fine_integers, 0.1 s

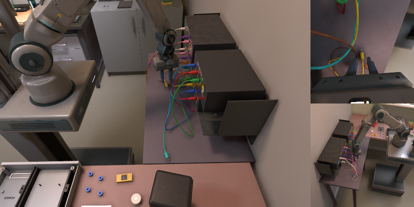R 496 221 844, 1 -2 -100, -96 -28 0, 29. Base. Camera 476 -540 1427, -4 71 -70, 100 1 -4
49599,22134,84416,24985,-18836,304,2902,0,0,0

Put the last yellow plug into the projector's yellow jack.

49657,22061,84004,24988,-18817,291,2402,7,0,-3
